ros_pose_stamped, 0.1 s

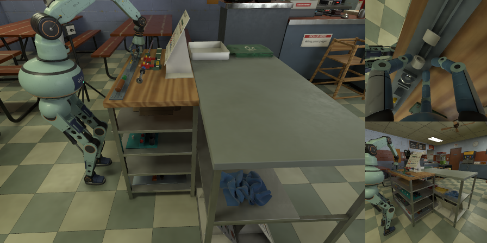R 369 421 848, -17 0 -98, 98 1 -17, 38, tips 0 -40 147, 18 11 147, -17 10 146. Base. Camera 664 -1225 1332, 3 83 -56, 100 -4 0
pose: {position: {x: 0.3692, y: 0.4208, z: 0.8484}, orientation: {x: -0.702, y: -0.707, z: 0.060, w: 0.064}}
gripper: {position: 0.0382}
thumb: {thumb_x: 0.0000, thumb_y: -0.0400, thumb_z: 0.1468}
index: {index_x: 0.0180, index_y: 0.0106, index_z: 0.1466}
middle: {middle_x: -0.0175, middle_y: 0.0104, middle_z: 0.1465}
base: {forward: 0.0000, left: 0.0000, turn_left: 0.000}

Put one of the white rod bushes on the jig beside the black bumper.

pose: {position: {x: 0.3693, y: 0.4208, z: 0.8484}, orientation: {x: -0.702, y: -0.707, z: 0.060, w: 0.064}}
gripper: {position: 0.0323}
thumb: {thumb_x: 0.0000, thumb_y: -0.0405, thumb_z: 0.1468}
index: {index_x: 0.0140, index_y: 0.0076, index_z: 0.1466}
middle: {middle_x: -0.0135, middle_y: 0.0074, middle_z: 0.1465}
